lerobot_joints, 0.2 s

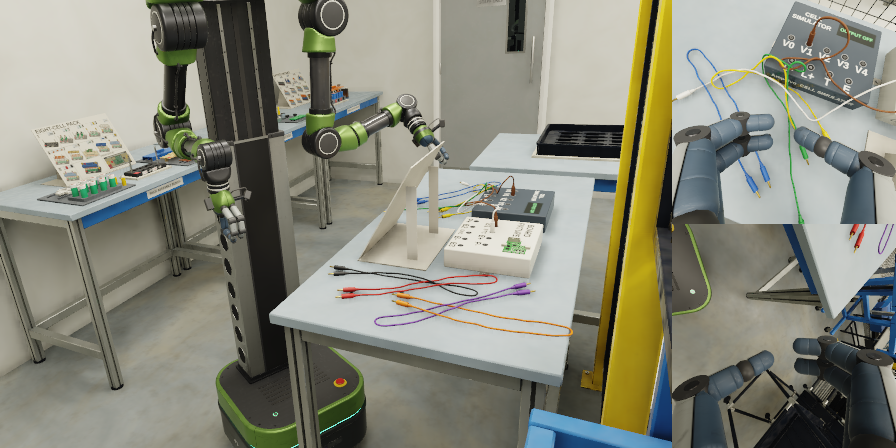R joints 0 -43 135 0 -99 0, 258 -220 962, 55 0 -84, 84 0 55, 18, tips 0 -19 130, 12 17 131, -12 17 131. L joints 86 -12 118 55 -103 51, 245 567 1018, 43 43 -79, 72 -69 1, 19, tips 0 18 130, 12 -18 131, -12 -18 131. Torso joints 769. Base. Camera 1527 -695 1505, -79 50 -36, 55 83 -7
{"right_j1.pos": 0.1, "right_j2.pos": -43.1, "right_j3.pos": 135.5, "right_j4.pos": 0.1, "right_j5.pos": -99.3, "right_j6.pos": 0.0, "right_grip.pos": 15, "right_thumb_x.pos": 0.0, "right_thumb_y.pos": -18.5, "right_thumb_z.pos": 129.6, "right_index_x.pos": 11.5, "right_index_y.pos": 17.1, "right_index_z.pos": 130.5, "right_middle_x.pos": -11.5, "right_middle_y.pos": 17.1, "right_middle_z.pos": 130.5, "left_j1.pos": 86.4, "left_j2.pos": -11.9, "left_j3.pos": 118.0, "left_j4.pos": 54.9, "left_j5.pos": -103.3, "left_j6.pos": 50.8, "left_grip.pos": 15, "left_thumb_x.pos": 0.0, "left_thumb_y.pos": 18.3, "left_thumb_z.pos": 129.6, "left_index_x.pos": 11.5, "left_index_y.pos": -17.7, "left_index_z.pos": 130.6, "left_middle_x.pos": -11.5, "left_middle_y.pos": -17.9, "left_middle_z.pos": 130.5, "t1.pos": 769.1, "forward.pos": 0.0, "left.pos": 0.0, "turn_left.pos": 0.0}

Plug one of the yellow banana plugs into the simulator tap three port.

{"right_j1.pos": 0.0, "right_j2.pos": -43.1, "right_j3.pos": 135.5, "right_j4.pos": 0.1, "right_j5.pos": -99.4, "right_j6.pos": 0.1, "right_grip.pos": 15, "right_thumb_x.pos": 0.0, "right_thumb_y.pos": -18.8, "right_thumb_z.pos": 129.7, "right_index_x.pos": 11.5, "right_index_y.pos": 17.2, "right_index_z.pos": 130.9, "right_middle_x.pos": -11.5, "right_middle_y.pos": 17.2, "right_middle_z.pos": 130.9, "left_j1.pos": 75.9, "left_j2.pos": -10.9, "left_j3.pos": 121.6, "left_j4.pos": 50.5, "left_j5.pos": -100.9, "left_j6.pos": 72.9, "left_grip.pos": 15, "left_thumb_x.pos": 0.0, "left_thumb_y.pos": 19.0, "left_thumb_z.pos": 129.6, "left_index_x.pos": 11.5, "left_index_y.pos": -17.4, "left_index_z.pos": 130.6, "left_middle_x.pos": -11.5, "left_middle_y.pos": -17.4, "left_middle_z.pos": 130.6, "t1.pos": 769.0, "forward.pos": 0.0, "left.pos": -0.1, "turn_left.pos": 0.0}
